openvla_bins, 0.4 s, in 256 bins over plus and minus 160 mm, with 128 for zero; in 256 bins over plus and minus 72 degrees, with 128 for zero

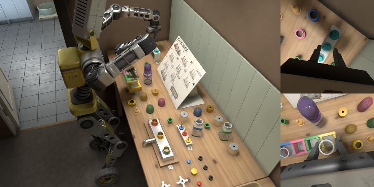R -43 -130 1504, 36 61 71, 27 66 -70, 49. L 93 -434 1808, -9 59 80, 83 -41 39, 40. Base. Camera 1076, -3 -72 -69

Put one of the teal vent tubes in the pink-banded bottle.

129 137 137 128 128 128 100 129 134 134 128 128 128 92 128 128 128
